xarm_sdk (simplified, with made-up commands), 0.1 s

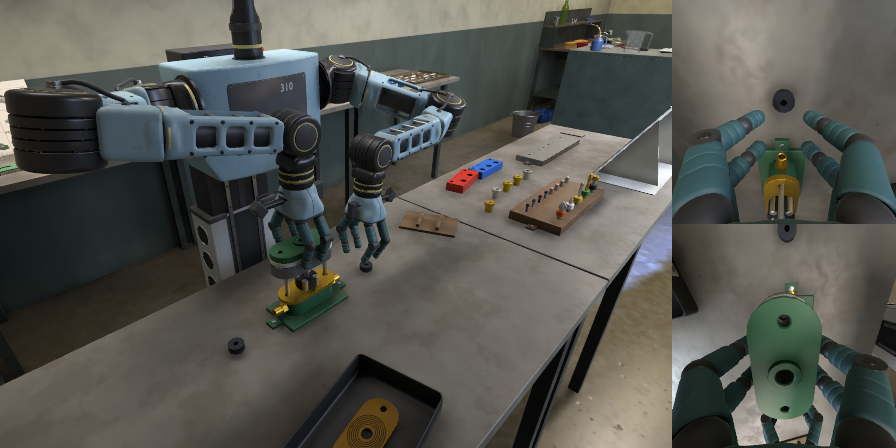R 338 -118 148, 0 -1 -100, -100 2 0, 51, tips 19 -33 130, 19 34 131, -19 34 131, -19 -33 131. L 329 56 64, 0 -11 -99, 100 -2 0, 38, tips 19 27 131, 19 -27 131, -19 -27 131, -19 27 131. Base. Camera 834 -503 554, -63 60 -49, 70 72 -2
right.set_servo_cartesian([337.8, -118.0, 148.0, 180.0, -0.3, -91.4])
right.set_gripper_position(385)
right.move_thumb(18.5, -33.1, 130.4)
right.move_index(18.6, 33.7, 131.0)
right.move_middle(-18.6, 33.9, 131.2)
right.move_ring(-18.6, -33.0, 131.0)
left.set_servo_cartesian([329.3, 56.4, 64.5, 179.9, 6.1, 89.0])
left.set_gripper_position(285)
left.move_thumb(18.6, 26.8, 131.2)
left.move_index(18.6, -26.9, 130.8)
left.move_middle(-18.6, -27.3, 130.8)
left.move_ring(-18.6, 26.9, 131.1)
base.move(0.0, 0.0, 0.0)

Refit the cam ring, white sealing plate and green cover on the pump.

right.set_servo_cartesian([327.4, -102.0, 149.1, 179.8, 0.0, -91.3])
right.set_gripper_position(274)
right.move_thumb(18.5, -4.1, 120.5)
right.move_index(18.6, -11.0, 111.2)
right.move_middle(-18.6, -10.9, 111.3)
right.move_ring(-18.6, 11.1, 111.2)
left.set_servo_cartesian([328.9, 56.5, 64.5, 179.9, 6.1, 89.0])
left.set_gripper_position(288)
left.move_thumb(18.6, 26.6, 131.1)
left.move_index(18.6, -27.1, 130.8)
left.move_middle(-18.6, -27.4, 130.8)
left.move_ring(-18.6, 26.4, 131.0)
base.move(-0.2, 0.2, 0.0)
